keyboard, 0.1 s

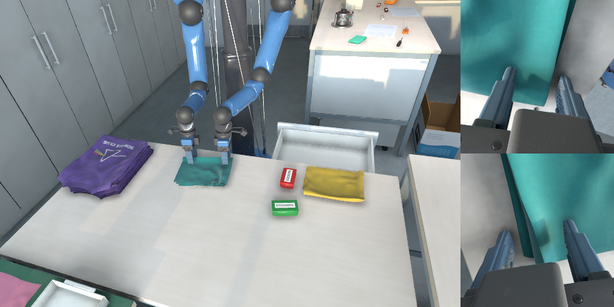R -251 890 1092, -1 100 -9, -14 -9 -99, 58. L -91 890 1068, -1 100 -8, 14 8 99, 47. Base. Camera 1713, -5 63 78, 100 8 0

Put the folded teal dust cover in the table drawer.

R> f2 L> f1
